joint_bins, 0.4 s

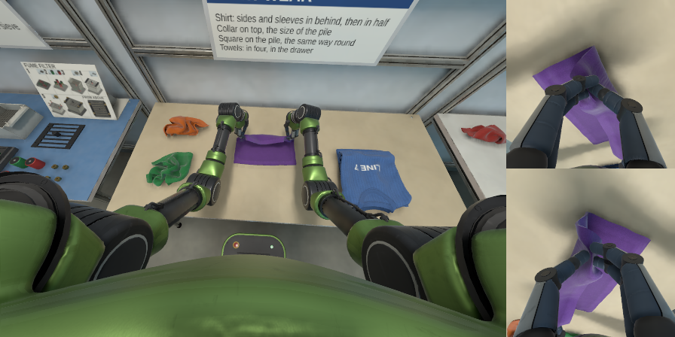R joints -2 27 75 19 -66 150, 692 -166 896, 0 1 -100, -87 -50 0, 1, tips 0 -10 145, 12 7 146, -12 8 146. L joints -10 28 73 15 -64 157, 689 94 895, 0 0 -100, 86 -50 0, 0, tips 0 5 144, 12 3 143, -12 -6 146. Torso joints 660. Base. Head 3 63. Camera 98 3 1645, 45 2 -89, 5 -100 0

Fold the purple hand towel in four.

129 112 140 129 131 125 0 128 128 128 128 128 128 128 128 128 125 111 143 127 131 130 0 128 128 128 128 128 128 128 128 128 128 128 128 128 128 128
